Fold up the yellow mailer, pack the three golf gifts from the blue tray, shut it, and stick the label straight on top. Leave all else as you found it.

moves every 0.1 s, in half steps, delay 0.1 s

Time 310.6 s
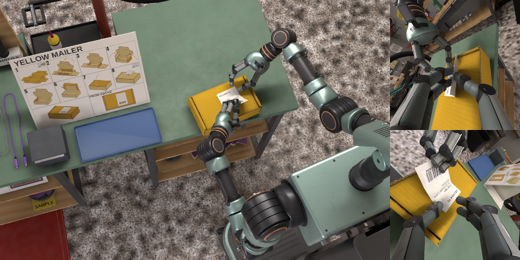C571 R547913442437566460423447534020t500473650i512510647m488510647e624874396 L544911419541542581539573443000t500505645i512492646m488495647e553896299

R538482503500492500500t500516496 L499474503508500503500
R536484502500494500500 L497474503514500507500
R525490503500496500500 L497478503522500510500
L496484502528500514500
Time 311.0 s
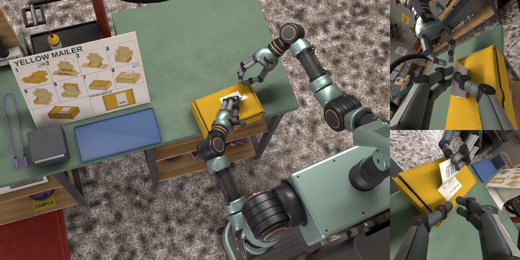C571 R554910443439566457421447531005t500488646i512510647m488510647e627875397 L544906420540536585535579450000t500505645i512492646m488495647e553896298

L497488499530500514500
L497492497530500514500
L498496496519500509500
hold
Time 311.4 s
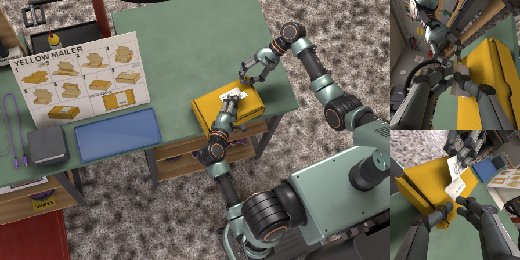C571 R554910443439566457421447531004t500488646i512510647m488510647e627875398 L543905420537523590528590466000t500505645i512492646m488495647e554895294

hold
hold
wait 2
R501496497 L504496498
hold
